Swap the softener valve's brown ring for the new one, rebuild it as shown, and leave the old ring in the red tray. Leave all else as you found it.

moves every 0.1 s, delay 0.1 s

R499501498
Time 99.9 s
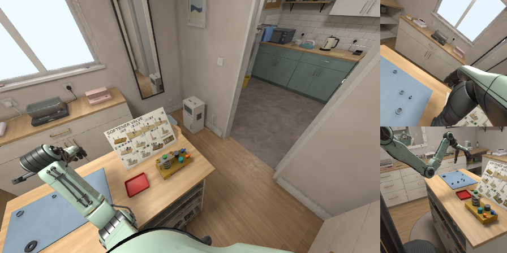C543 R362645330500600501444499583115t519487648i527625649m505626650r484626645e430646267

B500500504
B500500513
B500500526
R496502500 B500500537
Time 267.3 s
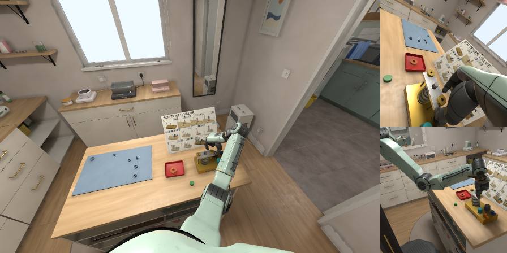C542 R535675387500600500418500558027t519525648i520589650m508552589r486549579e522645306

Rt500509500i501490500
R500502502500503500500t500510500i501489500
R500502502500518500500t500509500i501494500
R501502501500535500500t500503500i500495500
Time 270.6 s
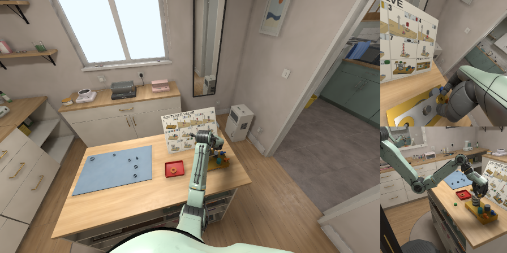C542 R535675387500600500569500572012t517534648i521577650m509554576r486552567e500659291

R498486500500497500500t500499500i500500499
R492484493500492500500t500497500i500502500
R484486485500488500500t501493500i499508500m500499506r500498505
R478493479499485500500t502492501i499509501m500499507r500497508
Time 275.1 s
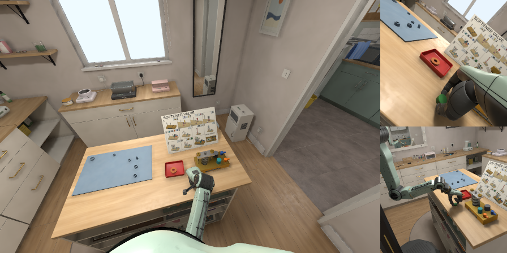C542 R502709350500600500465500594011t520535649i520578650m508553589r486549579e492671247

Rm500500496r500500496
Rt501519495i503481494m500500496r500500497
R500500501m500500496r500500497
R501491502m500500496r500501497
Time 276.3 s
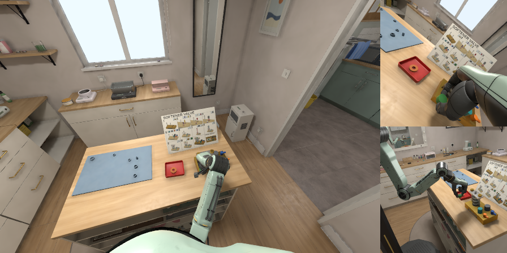C542 R518680358500600500470500595010t520536648i521577650m508554576r486551568e499668265

R519471540500502500500
R511478546500502500500
R504486547500502500500
R499498537500502499500
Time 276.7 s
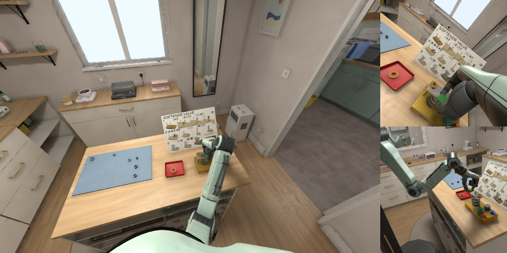C542 R525668376499600499472501596010t520536648i521577650m508554576r486551568e507661285

R496508523501502499500
R496509511
R499504504
hold
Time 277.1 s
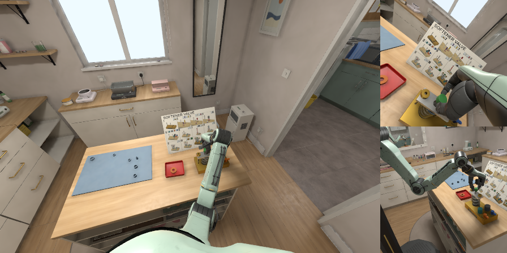C542 R524669384500600499474501597010t520536648i521577650m508554576r486551568e508658292

hold
hold
hold
hold
R499507501
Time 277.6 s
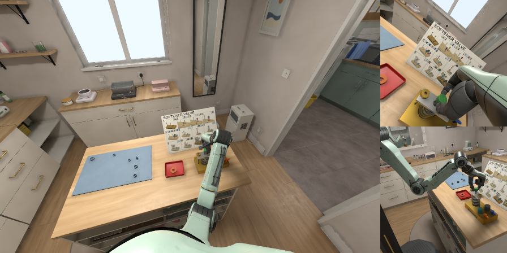C542 R524669384500600500474500597010t520536648i521577650m508554576r486551568e508658292

R500512501500499500500
R500514501
R500514502
R500515502
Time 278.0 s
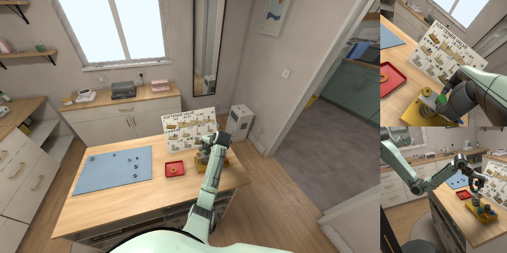C542 R524673384500600500473500596010t520536648i521577650m508554576r486551568e508659290

R500514501
R499513501
hold
hold
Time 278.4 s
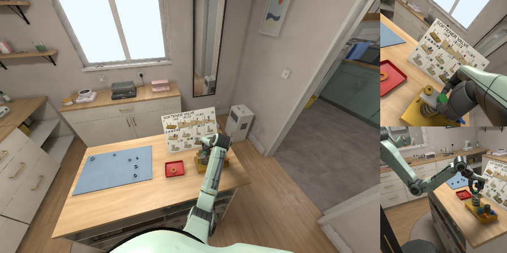C541 R524675385500600501473499596010t519537648i521577650m508554576r486551568e507659290

R500509501
R500502501
R500496501
R500496502
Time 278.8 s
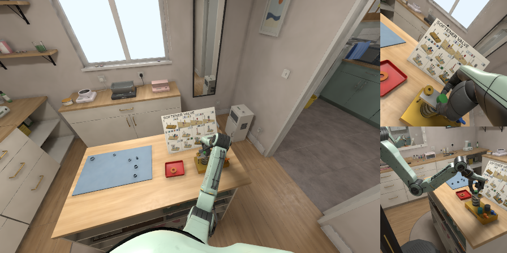C542 R524675384500600500473500596010t519536648i521576650m508554576r486551568e507659290

hold
hold
R500500501t501510498i501491498
R500502502t500499500i500499500
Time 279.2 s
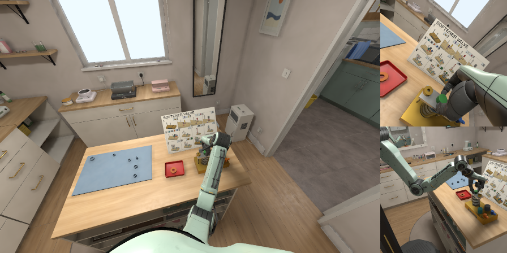C542 R524674384500600500473500596010t519536648i521576650m508554576r486551568e507659290

Ri500501500
R499501501
R499493500t500500499
R499484499t500499500i500501500
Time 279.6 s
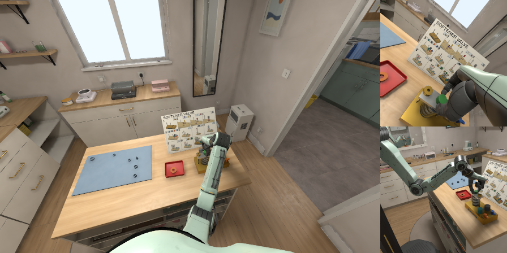C542 R524674384500600500473500596013t519534648i521578650m508554576r486551568e507659290

R499473495t500495500i499505500m500500501r500500501
R497466489t500491501i499509500m500501504r500498506
R496467484t500489500i499511500m500500507r500499506
R495473481t500489500i499511500m500500507r500499507
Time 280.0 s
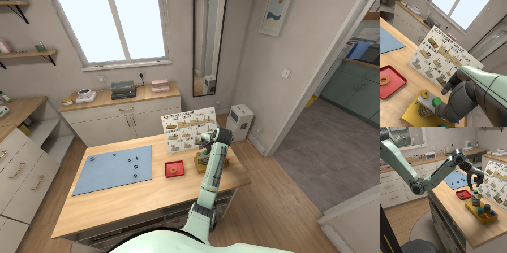C542 R523662381500600500474500596020t519529648i520583650m508554578r486550570e508658292

R496487484t500489500i500511500m499499506r500499506
R497500489t500489500i500510500m499499505
R498505495m500499505r500500503
R499503500499500501500
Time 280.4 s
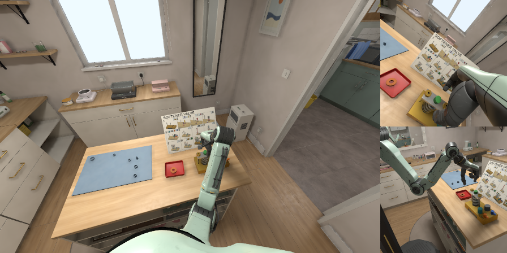C542 R522655374501600500473500596041t519515649i519598650m508553586r486548578e509658291

hold
hold
hold
hold
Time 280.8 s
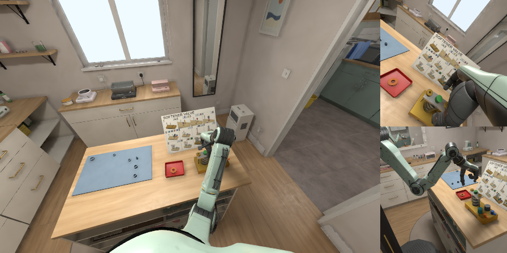C542 R522655373500600500473500596046t519511648i519601650m508553590r486549580e509658291

hold
hold
hold
hold
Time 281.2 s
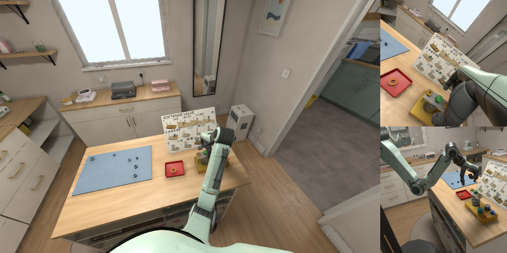C542 R522655373500600500473500596046t519511648i519601650m508553590r486549580e509658291

hold
hold
hold
hold
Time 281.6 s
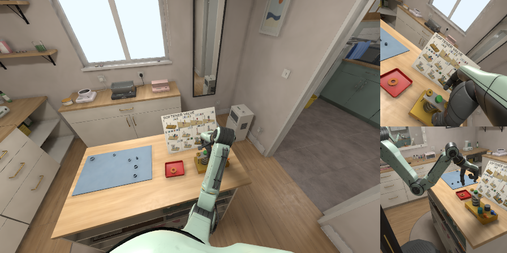C542 R522655373500600500473500596046t519511648i519601650m508553590r486549580e509658291

done
